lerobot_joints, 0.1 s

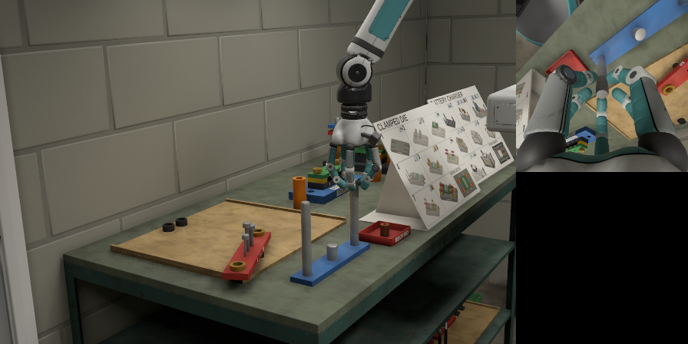R joints -39 34 115 0 31 39, 431 297 163, 0 0 -100, 100 0 0, 33, tips 0 -25 147, 24 -8 146, 14 20 147, -15 20 147, -24 -8 147. Torso joints 863. Base. Camera -247 1588 544, 58 -78 -23, -81 -58 -4
{"j1.pos": -38.6, "j2.pos": 33.8, "j3.pos": 115.1, "j4.pos": 0.0, "j5.pos": 30.7, "j6.pos": 38.6, "grip.pos": 21, "thumb_x.pos": 0.0, "thumb_y.pos": -25.2, "thumb_z.pos": 146.5, "index_x.pos": 23.6, "index_y.pos": -7.7, "index_z.pos": 146.2, "middle_x.pos": 14.2, "middle_y.pos": 19.9, "middle_z.pos": 146.5, "ring_x.pos": -14.6, "ring_y.pos": 19.7, "ring_z.pos": 146.7, "little_x.pos": -23.7, "little_y.pos": -7.9, "little_z.pos": 146.8, "t1.pos": 863.1, "forward.pos": 0.0, "left.pos": 0.0, "turn_left.pos": 0.0}

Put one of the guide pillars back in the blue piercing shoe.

{"j1.pos": -38.6, "j2.pos": 33.8, "j3.pos": 115.1, "j4.pos": 0.0, "j5.pos": 30.7, "j6.pos": 38.6, "grip.pos": 14, "thumb_x.pos": 0.0, "thumb_y.pos": -18.6, "thumb_z.pos": 146.5, "index_x.pos": 18.1, "index_y.pos": -6.2, "index_z.pos": 146.8, "middle_x.pos": 10.2, "middle_y.pos": 14.4, "middle_z.pos": 146.5, "ring_x.pos": -10.6, "ring_y.pos": 14.2, "ring_z.pos": 146.7, "little_x.pos": -17.1, "little_y.pos": -5.4, "little_z.pos": 146.8, "t1.pos": 863.1, "forward.pos": 0.0, "left.pos": 0.0, "turn_left.pos": 0.0}
